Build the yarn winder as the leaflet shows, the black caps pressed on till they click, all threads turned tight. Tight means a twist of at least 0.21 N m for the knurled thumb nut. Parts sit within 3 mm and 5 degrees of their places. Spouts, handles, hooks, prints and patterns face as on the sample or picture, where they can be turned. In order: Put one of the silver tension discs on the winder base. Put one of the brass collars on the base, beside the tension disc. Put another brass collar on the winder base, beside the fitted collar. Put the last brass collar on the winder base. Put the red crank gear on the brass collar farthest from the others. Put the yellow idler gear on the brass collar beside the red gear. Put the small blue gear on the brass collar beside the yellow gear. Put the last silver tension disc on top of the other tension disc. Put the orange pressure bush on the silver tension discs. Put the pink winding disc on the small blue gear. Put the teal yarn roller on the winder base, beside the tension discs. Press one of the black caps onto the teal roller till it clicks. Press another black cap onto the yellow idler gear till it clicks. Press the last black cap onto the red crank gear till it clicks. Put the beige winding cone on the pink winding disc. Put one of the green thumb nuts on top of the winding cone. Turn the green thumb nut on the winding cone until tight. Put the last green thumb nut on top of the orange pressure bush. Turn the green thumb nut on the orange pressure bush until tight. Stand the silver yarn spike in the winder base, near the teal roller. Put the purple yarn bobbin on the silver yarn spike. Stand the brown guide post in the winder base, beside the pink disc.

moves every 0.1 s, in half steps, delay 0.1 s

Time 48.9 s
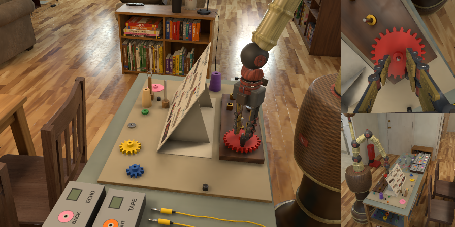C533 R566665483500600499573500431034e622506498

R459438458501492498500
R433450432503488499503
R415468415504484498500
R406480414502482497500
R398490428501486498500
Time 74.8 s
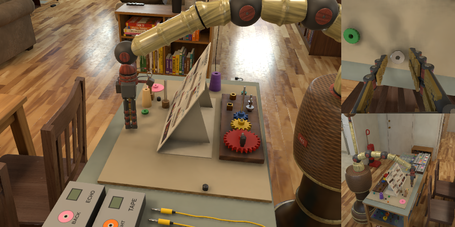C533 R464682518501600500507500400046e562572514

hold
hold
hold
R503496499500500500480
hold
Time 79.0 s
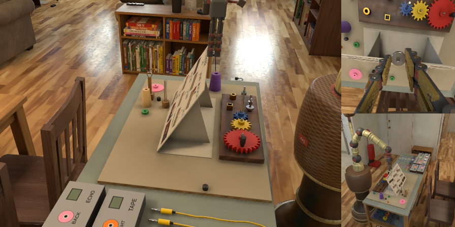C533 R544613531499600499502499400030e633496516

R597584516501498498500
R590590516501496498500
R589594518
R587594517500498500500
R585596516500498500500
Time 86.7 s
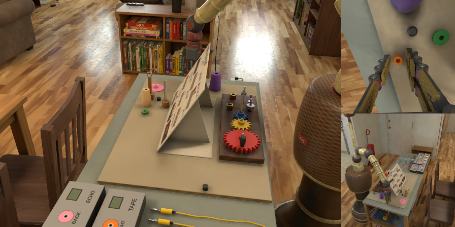C533 R528683609500600499467499405030e594545564

hold
hold
R503496499502500501493
Re485500505
hold
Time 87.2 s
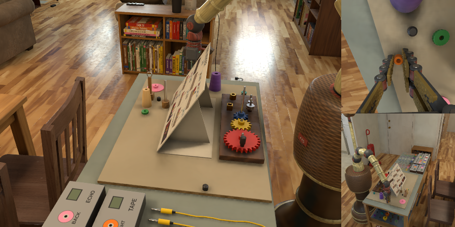C533 R528683610499600499468499405017e594545564

R501496498
hold
hold
hold
R505472496
R512444491
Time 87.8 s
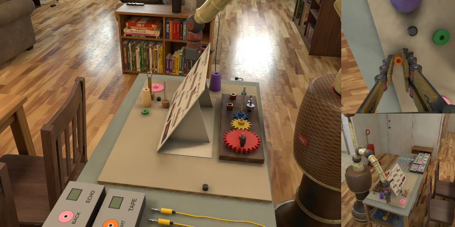C533 R528683609499600499467499405017e594544564

R527412476
R551402460
R566402448500502500500
R579416439500502500500
R590438434
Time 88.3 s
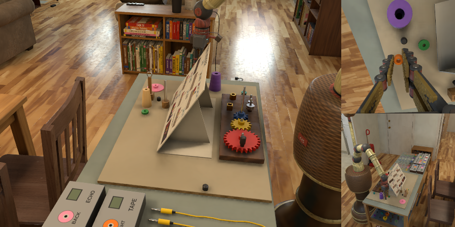C533 R539662601498600501467500406017e608522553

R598458429498498499500
R595476418
R588486405
R578494395
R570498388
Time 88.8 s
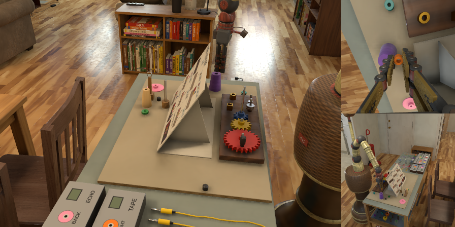C533 R559654583498600500467500405017e621510542

R565502385
R562502383
R562504383497500498500
R560508387
R551516402
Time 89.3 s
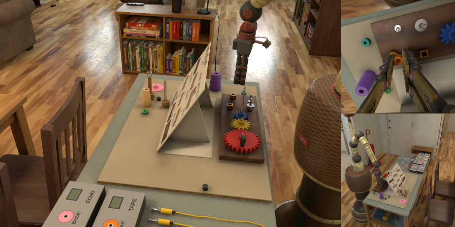C533 R577655552499600501467500405017e635501525

R541520424497500498500
R523516456
R510508483
R502500497
hold
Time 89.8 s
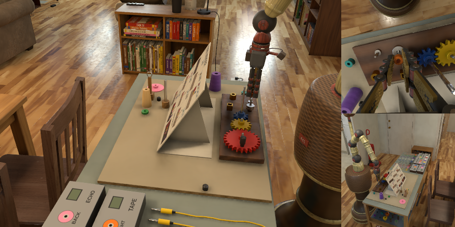C533 R584659539499600500467499405017e636501521

hold
R500506500
R500518500
R500532500
R502538501
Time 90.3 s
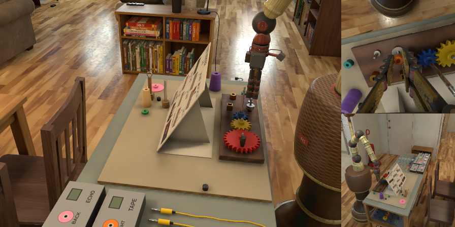C533 R584662539500600499467499406017e633503523

R502538501
R503530499502498501512
R503516499
R503504499
hold
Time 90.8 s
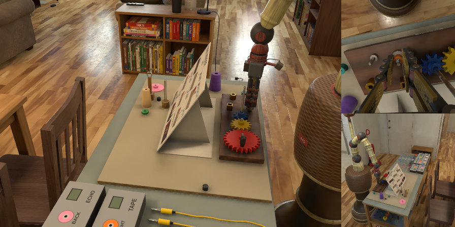C533 R584670539500600500468500405017e627507524

hold
hold
hold
hold
R503472499
R502448501
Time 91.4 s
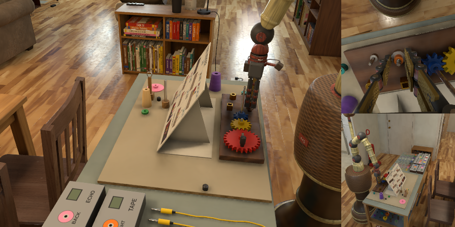C533 R584670539500600500468500405029e628507524

R495432513
R490436529
R470450566500502500500
R452470597500502500504
R444488615
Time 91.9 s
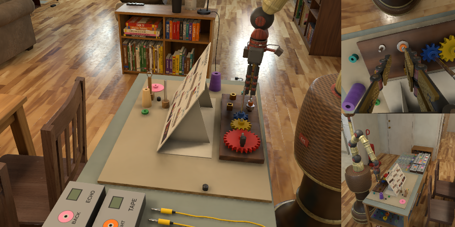C533 R581656545499600500468500405029e636501524

R441496620502502501506
R442500619
R441500616
R433502609
R424502602503500502503
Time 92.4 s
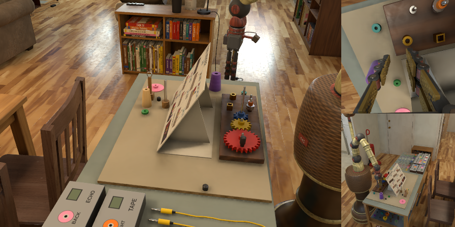C533 R564655577499600499467499406035e622509542

R405504582
R392508560502500501503
R380514537
R374520523
R371522512
